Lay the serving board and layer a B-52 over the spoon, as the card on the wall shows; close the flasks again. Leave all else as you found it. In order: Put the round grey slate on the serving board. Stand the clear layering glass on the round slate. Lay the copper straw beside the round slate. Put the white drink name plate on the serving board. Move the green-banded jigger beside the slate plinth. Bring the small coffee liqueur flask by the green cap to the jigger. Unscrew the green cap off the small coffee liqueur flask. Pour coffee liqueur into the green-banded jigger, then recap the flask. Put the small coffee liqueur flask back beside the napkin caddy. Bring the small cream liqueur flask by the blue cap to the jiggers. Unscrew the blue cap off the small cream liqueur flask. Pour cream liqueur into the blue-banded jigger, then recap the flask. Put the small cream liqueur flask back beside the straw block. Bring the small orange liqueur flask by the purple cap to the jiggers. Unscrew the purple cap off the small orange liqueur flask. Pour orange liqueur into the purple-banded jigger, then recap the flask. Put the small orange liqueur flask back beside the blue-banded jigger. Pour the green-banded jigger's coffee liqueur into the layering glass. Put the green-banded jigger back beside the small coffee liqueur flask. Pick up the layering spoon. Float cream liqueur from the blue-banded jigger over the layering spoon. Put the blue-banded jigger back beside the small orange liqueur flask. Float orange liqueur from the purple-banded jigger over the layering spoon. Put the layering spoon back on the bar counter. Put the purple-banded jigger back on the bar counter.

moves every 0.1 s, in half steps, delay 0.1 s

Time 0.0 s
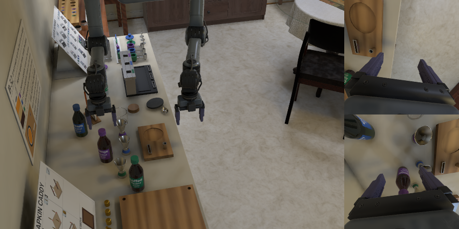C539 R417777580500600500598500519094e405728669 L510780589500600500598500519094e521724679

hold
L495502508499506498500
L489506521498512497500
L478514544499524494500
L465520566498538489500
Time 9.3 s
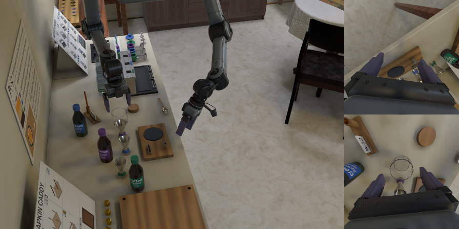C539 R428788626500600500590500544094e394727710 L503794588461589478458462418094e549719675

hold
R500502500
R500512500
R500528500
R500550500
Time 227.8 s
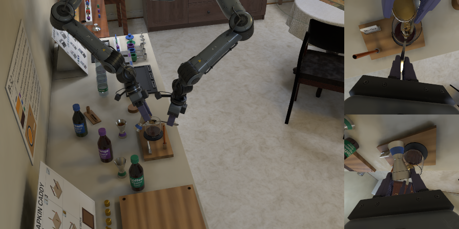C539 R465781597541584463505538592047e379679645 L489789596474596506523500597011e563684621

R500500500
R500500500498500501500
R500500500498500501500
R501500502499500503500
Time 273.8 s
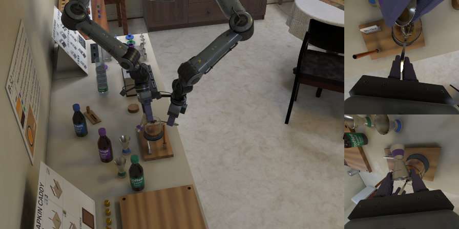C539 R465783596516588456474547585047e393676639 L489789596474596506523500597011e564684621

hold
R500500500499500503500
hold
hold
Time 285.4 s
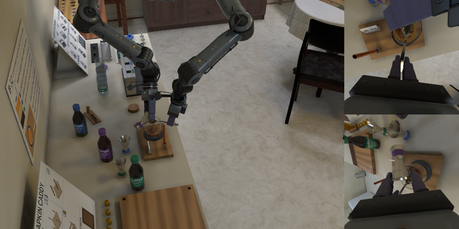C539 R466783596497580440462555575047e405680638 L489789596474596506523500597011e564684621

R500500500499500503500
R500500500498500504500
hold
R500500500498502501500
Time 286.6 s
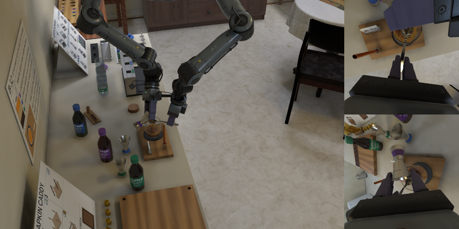C539 R466782596492576436459556572047e409682639 L489789596474596506523500597011e564684621

R500500500494500506500
R501500502494500506500
R500498500494500506500
R501498502494500506500
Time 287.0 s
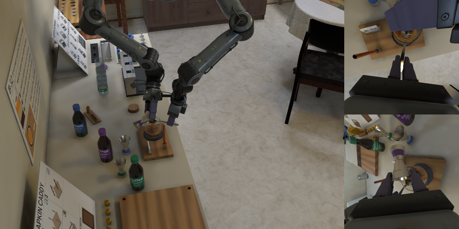C539 R466782596488573432456557569047e411684640 L489789596474596506523500597011e563684621

R500498500494500506500
R500500500495500508500
R500500500495500508500
R503498501494500506500
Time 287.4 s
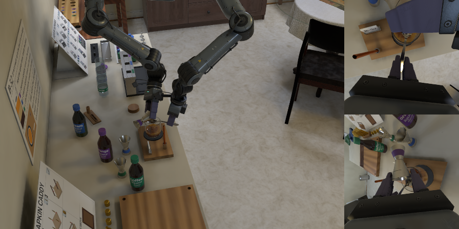C539 R466782597485569430453558567047e413686641 L489789596474596506523500597011e564684621

R503498501494500506500
R500500500494500506500e502514508
R500500500494500506500e499516510
R498498501494500506500
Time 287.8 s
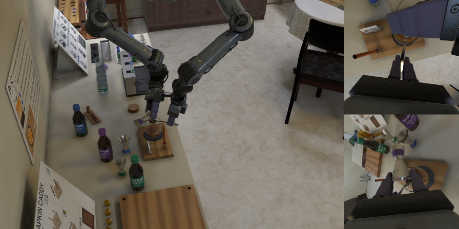C539 R467782597482565427451559564047e415688643 L489789596474596506523500597011e564684621

R501498502494500506500
R500500500494500506500
R500500500494500506500
R501500502496500505500
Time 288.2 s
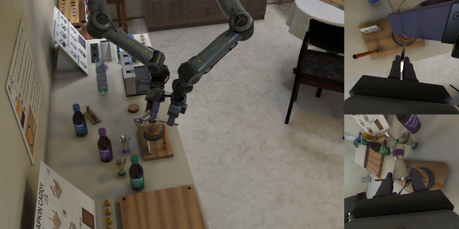C539 R466782597479561424448559562047e417690644 L489789596474596506523500597011e563684621

hold
hold
hold
hold
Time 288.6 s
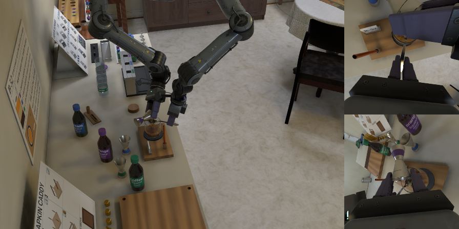C539 R467782597478560423447559561047e417691645 L489789596474596506523500597011e563684621

hold
hold
hold
hold
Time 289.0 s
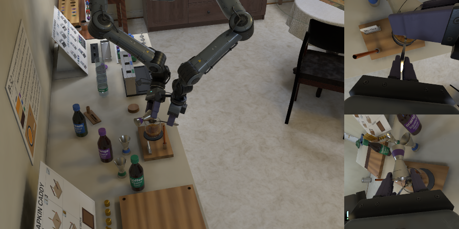C539 R467782597478560423447559561047e417691645 L489789596474596506523500597011e563684621

hold
hold
hold
R500500500504500495500
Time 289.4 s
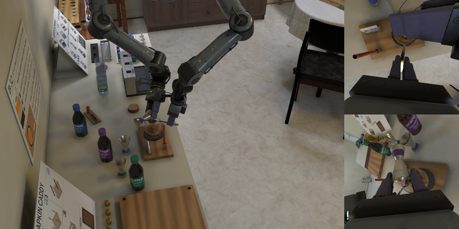C539 R467782597478560423447559561047e417691645 L489789596474596506523500597011e563684621

R499500498508500490500
R498500497514500484500
R498500497521500477500
R496498498524500474500
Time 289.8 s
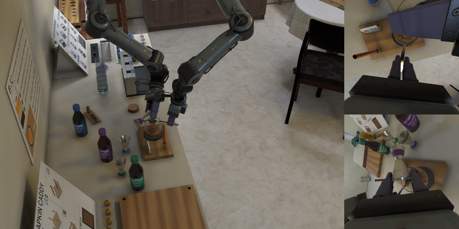C539 R467782597484568429453558566047e411686642 L489789596474596506523500597011e564684621

R496496498523500472500
R499498498524500471500
R499498498524500471500
R499496498524498471500
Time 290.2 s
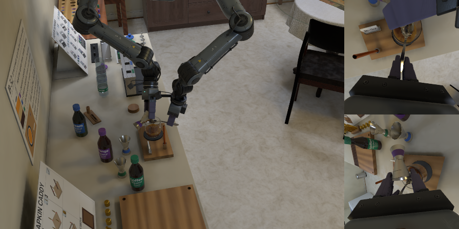C539 R466781596500582443465554577047e399680639 L489789596474596506523500597011e564684621

R499496498524498474500
R499496498524500474500e454482502
R499494498524500471500
R495494496524500471500
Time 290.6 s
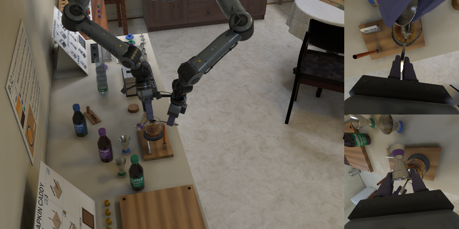C539 R466780596519589459475545586047e388677640 L489789596474596506523500597011e564684621

R492494495523500472500
R491492494523500472500
R490492492525500473500
R488492491525500473500
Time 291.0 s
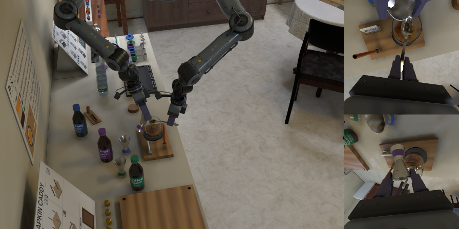C539 R464779595538589475484533593047e381677643 L489789596474596506523500597011e564684621

R489492493523504472500
R485496498515518479500
R482500502509530488500
R480502503506534491500
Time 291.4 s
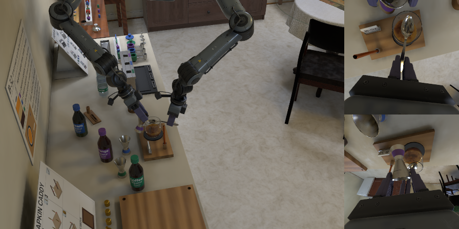C539 R461777593552584483498521598047e375681647 L489789596474596506523500597011e564684621

R480504503505534492500e471516525
R482506502502536492500e472516527
R483506503502536492500
R483506503504534491500
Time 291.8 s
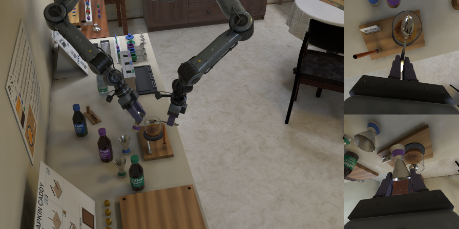C539 R457779594551581472525517595047e368685653 L489789596474596506523500597011e563684621

R482506502504534491500
R482506502501536490500
R483508503499536491500
R480508503499536491500
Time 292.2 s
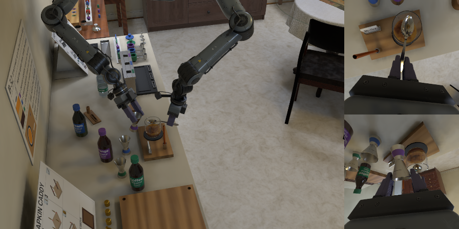C539 R453780594548578460551512585047e364690660 L489789596474596506523500597011e563684621

R480508503499536491500
R479510504498536489500e487520529
R477512505496536490500
R474512507498534492500
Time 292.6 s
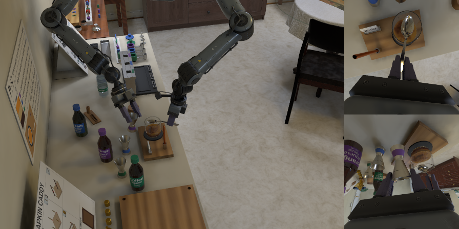C539 R448782595540575447573508567047e361695667 L489789596474596506523500597011e564684621

R474512507498534492500
R469514507496536490500
R469516510495536491500
R465518512493536493500
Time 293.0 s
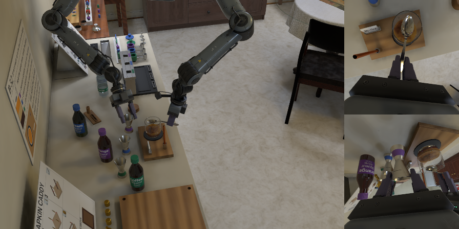C539 R442785597529571436589504545047e360701675 L489789596474596506523500597011e564684621

R462520511493534493500e502520527
R465526512496528493500
R472532508497522495500
R485530507497512499500
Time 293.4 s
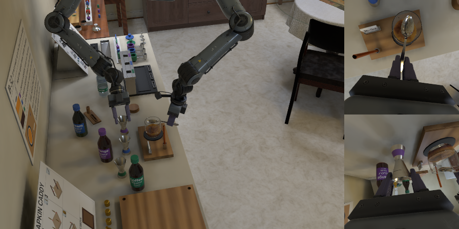C539 R434790599517567428597500523047e362705680 L489789596474596506523500597011e563684621

R497524502
R499512498500500500500
R500504500
hold
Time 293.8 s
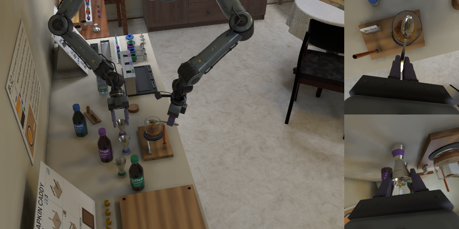C539 R433795600514567427598500519047e363707681 L489789596474596506523500597011e564684621

hold
R502500499500500500527
hold
hold
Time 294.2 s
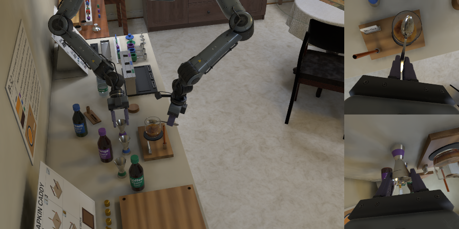C539 R433795600514567427598500519047e364707681 L489789596474596506523500597011e564684621

hold
hold
hold
hold
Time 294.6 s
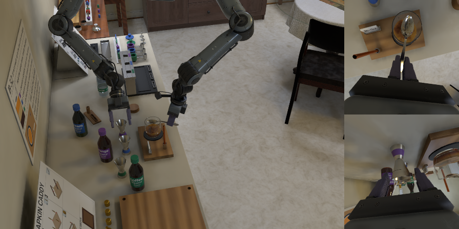C539 R433795600514567427598500519074e364707681 L489789596474596506523500597011e564684621

hold
hold
hold
R497490507 L500484500
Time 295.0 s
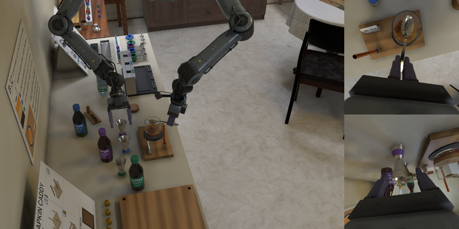C539 R433795600514567427598500519074e364707681 L489789596474596506523500597011e564684621

R495478515 L498468501
R494462525 L494456509500492500500
R494452532e467478511 L486454523500484500500
R494460529 L477468535500474500500
